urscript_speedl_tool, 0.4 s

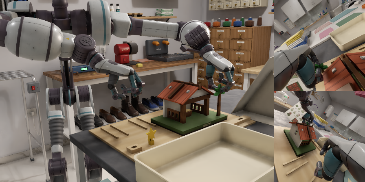R -36 264 941, 23 97 -8, 90 -25 -35, 14, tips 24 34 133, 26 83 135, 9 54 93. L 327 270 1022, 5 100 -7, -68 8 73, 0, tips 24 -43 133, 27 -68 135, 9 -56 78. Camera 396, -1 24 97, 100 3 0

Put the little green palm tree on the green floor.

speedl(in_tool([-0.092, 0.094, 0.054, 0.14, -0.13, 0.61]), a=5) # right
rq_move(228) # right
set_thumb([0.000, 0.000, 0.000]) # right
set_index([-0.001, -0.001, 0.000]) # right
set_middle([0.000, 0.000, 0.002]) # right
speedl(in_tool([-0.001, 0.001, -0.005, 0.00, 0.00, 0.00]), a=5) # left
rq_move(253) # left
set_thumb([0.000, 0.013, 0.003]) # left
set_index([0.000, -0.013, 0.005]) # left
set_middle([0.000, 0.000, 0.000]) # left
